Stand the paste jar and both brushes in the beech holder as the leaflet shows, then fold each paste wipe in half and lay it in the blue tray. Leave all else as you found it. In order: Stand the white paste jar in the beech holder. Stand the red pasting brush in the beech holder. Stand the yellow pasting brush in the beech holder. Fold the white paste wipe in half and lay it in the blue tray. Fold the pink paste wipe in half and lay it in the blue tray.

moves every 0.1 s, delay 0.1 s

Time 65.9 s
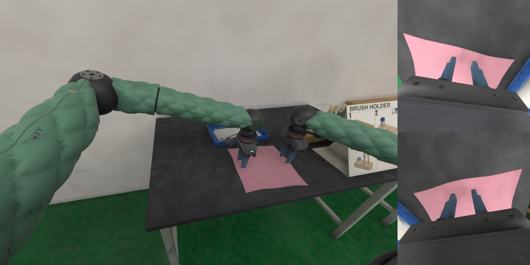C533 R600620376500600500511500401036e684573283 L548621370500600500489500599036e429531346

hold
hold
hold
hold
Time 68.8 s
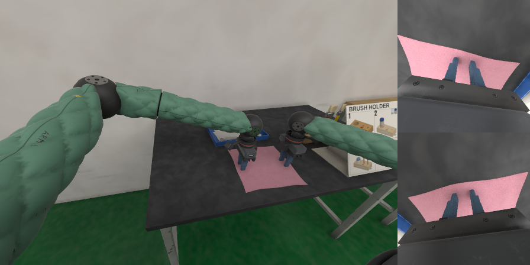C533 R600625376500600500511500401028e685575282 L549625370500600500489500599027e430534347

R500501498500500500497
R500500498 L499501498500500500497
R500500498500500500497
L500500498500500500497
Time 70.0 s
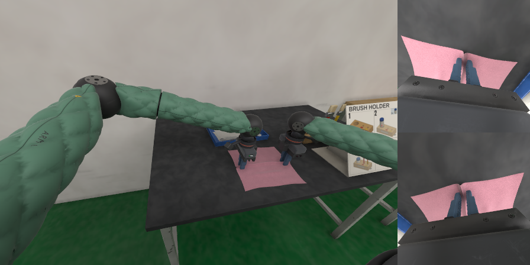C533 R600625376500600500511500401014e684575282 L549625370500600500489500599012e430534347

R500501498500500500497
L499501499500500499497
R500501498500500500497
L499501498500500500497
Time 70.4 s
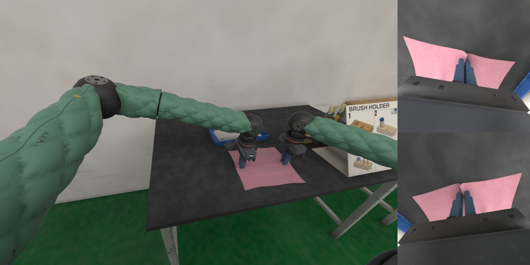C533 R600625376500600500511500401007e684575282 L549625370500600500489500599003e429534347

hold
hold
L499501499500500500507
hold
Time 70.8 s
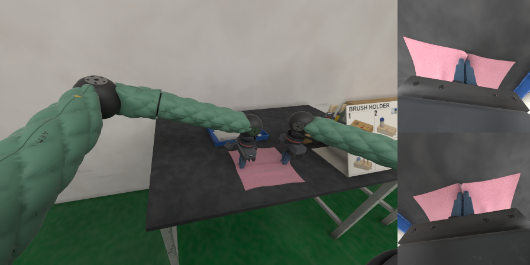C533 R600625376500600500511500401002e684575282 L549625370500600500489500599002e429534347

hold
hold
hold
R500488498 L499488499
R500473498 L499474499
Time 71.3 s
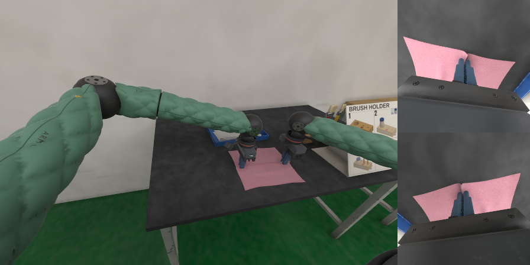C533 R600625376500600500511500401002e684575282 L549625370500600500489500599002e429534347

R499458499 L499458498e501483497
R499450499 L499450498e501476495
R499447500 L498447500
R498447502500500500500 L498447503501500500500
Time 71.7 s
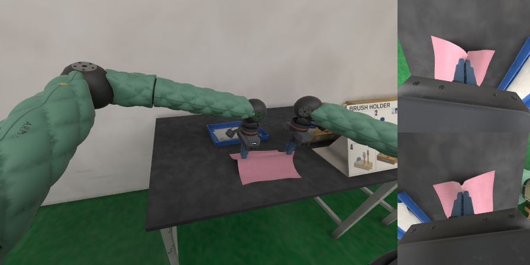C533 R600607375500600500511500401002e684572283 L548607370500600500489500599002e427525345

R497447508501500500500 L497447508e501481495
R496449515502500500500 L495449514502499500500e503479494
R494454524503499500500 L493455523503499500500e504482495
R491459534505499501500 L491460532505499501500
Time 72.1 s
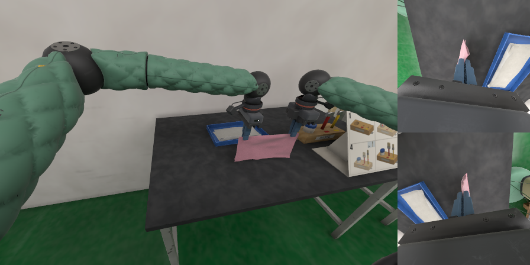C533 R599586381500600502511502401002e684557288 L547586375500600502488498599002e425515342

R489469543506499501500e484432521 L489469541506499501500
R488479549506499501500e479438525 L487479546507499501500
R486488553507498501500e475446529 L486488550507499501500
R486493555508498501500e473455531 L486493551507498501500
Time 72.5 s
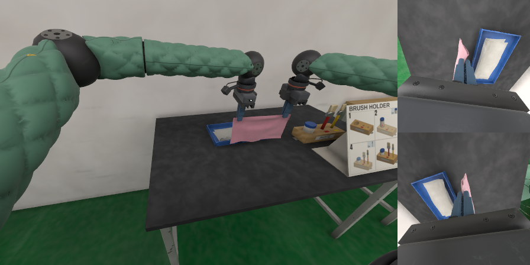C533 R594574400499600510513510401002e678529297 L543574393499599510487490599002e426509340

R487497554508499501500 L487497551508498501500
R487499553508499501500 L487498550508499501500e515508504
R487499554508498501500 L486498551508499501500
R486500554508498501500 L486499551508498501500
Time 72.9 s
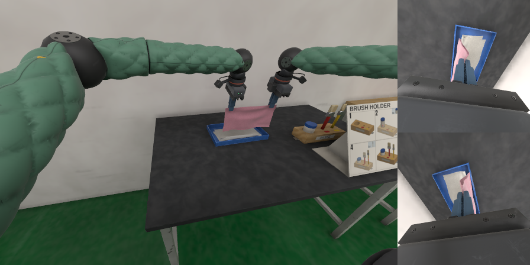C533 R589573423497598520515520403002e667512308 L537573415497598520485480597002e429510340

R486505553508499501500 L486505550508498501500e521517507
R487510552508499502500 L487510549508499501500e522519507
R490515545507499502500 L488513542507499501500e521522508
R491518538506499501500 L490516536506499501500e521524508
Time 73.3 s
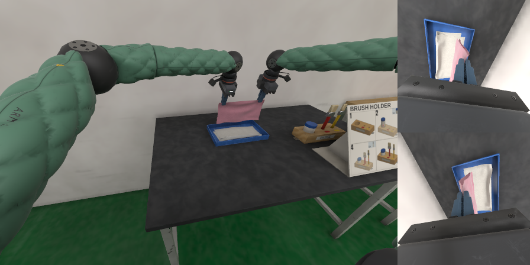C533 R584576446494596529516530406002e655505321 L532576437495596529483471594002e434514341

R492520533505499500500 L492520531506499501500e521526508
R493521530505499500500 L492521528505499501500e521527507
R494518523504499501500 L493518522504499501500
R497513515503500501500 L496513515
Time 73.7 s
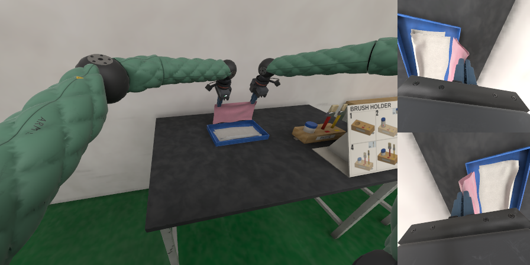C533 R580585460493594535518535408002e646505331 L529585450494594535482465592002e439521343

R499507507502500500500 L498505506502500500500
L499500500
hold
hold
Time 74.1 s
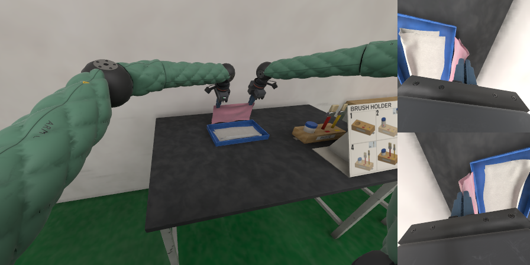C533 R579588463493593536518537409002e644507334 L528587453493593537482463591002e440524344

hold
hold
hold
R500498499
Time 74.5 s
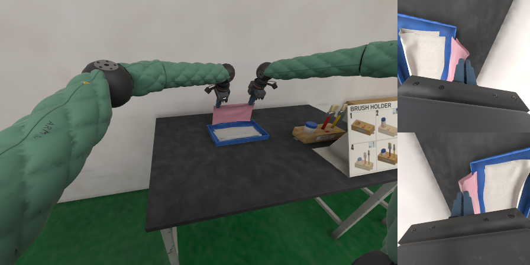C533 R580588463493593536518537409002e644507334 L528588453493593537482463591002e440524344

hold
hold
hold
hold
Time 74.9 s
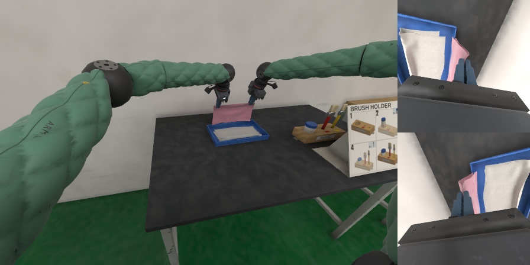C533 R580588463493593536518537409002e644507334 L528588453493593537482463591002e440524344

hold
hold
hold
hold
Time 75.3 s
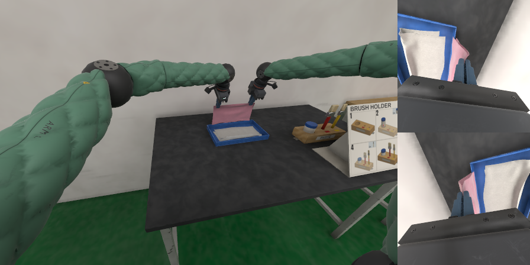C533 R580588463493593536518537409002e644507334 L528588453493593537482463591002e440524344

hold
hold
hold
hold
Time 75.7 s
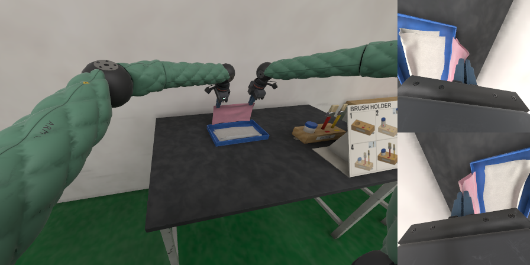C533 R580588463493593536518537409002e644507334 L528588453493593537482463591002e440524344

hold
hold
hold
hold
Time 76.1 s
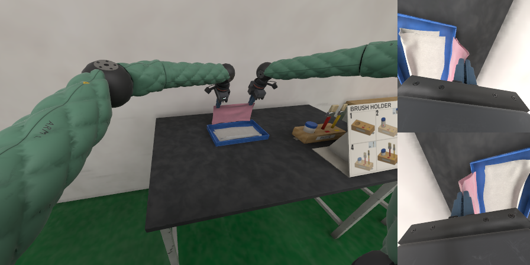C533 R580588463493593536518537409002e644507334 L528588453493593537482463591002e440524344

hold
hold
hold
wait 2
R500503495 L499504496
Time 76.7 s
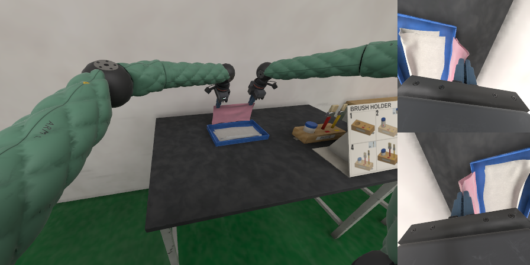C533 R580588463493593536518537409002e644507334 L528588453493593537482463591002e440524344

R500509492 L499509492
R501514487 L500514487
R502515483 L502516483
R503515479 L503516478e503508503
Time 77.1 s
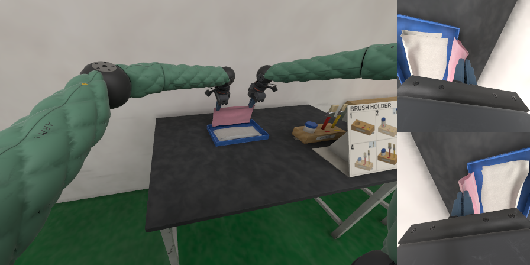C533 R580592461493593536517537409002e646508333 L528592451493593537482462591002e438525344

R504514477 L504514476
R505515475 L504514475
R505516474 L504517475
R504517475 L504518476
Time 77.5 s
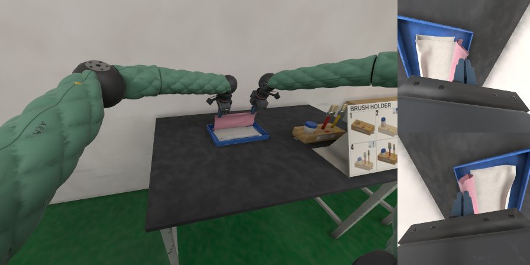C533 R582599452493593537518537409002e652511328 L530599442493593537482462591002e434525344

R504518475 L504519475e504509503
R504518477 L504518476
R504518478e509516497 L503517478
R503518480e507515498 L502518481
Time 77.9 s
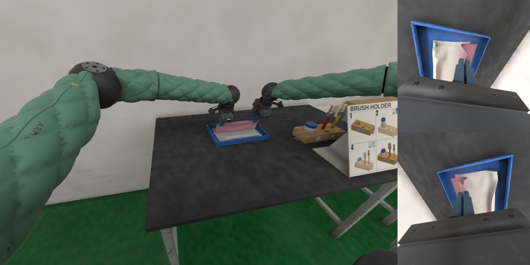C533 R583608442493593537518537409002e658515323 L532607432493593537482462591002e432525344

R503518482 L502518483
R502517484 L502518483
R502516485 L502516485
R502514487 L502513488
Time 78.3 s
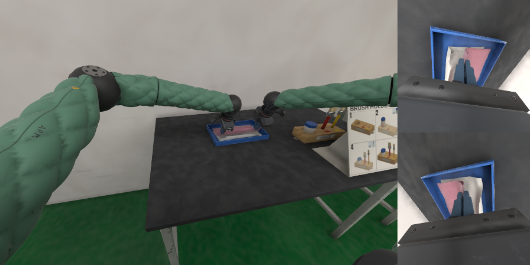C533 R585616435493593537518537409002e662520320 L533616425493593537482462591002e430528345

R502509491 L501509491
R500503495 L500504494
hold
hold
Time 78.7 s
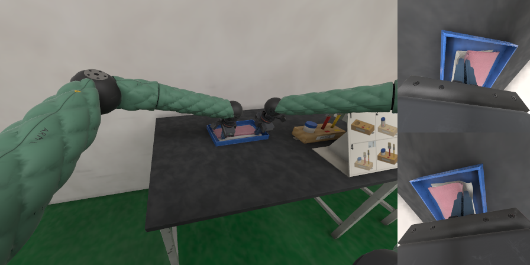C533 R585621431493593537517537409002e663522319 L534620421493593537482462591002e430530345

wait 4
R500497498
hold
hold
hold
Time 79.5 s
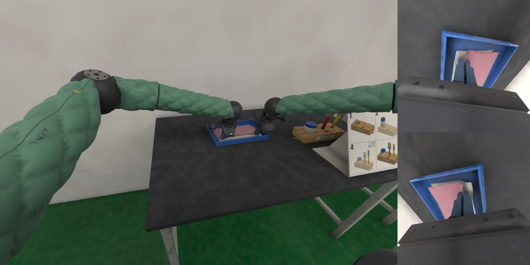C533 R585620431493593537518537409002e664522319 L534620421493593537482463591002e430530345

R499498499500500500530 L499498499500499501530
hold
L500499499500500500500
L499499499e505505501
hold
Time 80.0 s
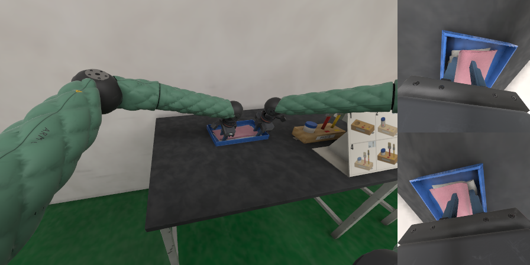C533 R585621431493593536518537409032e663522319 L534620421492593537482463591032e431530345

hold
R500492497501500500516 L500493497500500500516
R501482494 L501482494
R502471490500500500500 L501472490
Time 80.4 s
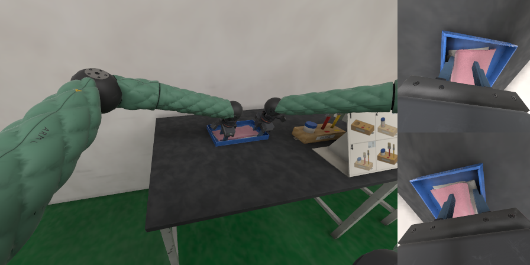C533 R585620431493593537518538409048e664522318 L534620421493593537482463591049e431529345

R502461486 L502461487e501484496
R502457482498500499512 L503457482499500500512e501481495
R504457476497500499500 L504457476497500499500e500484496
R506462467493500499500 L506462467493500498500e499488497
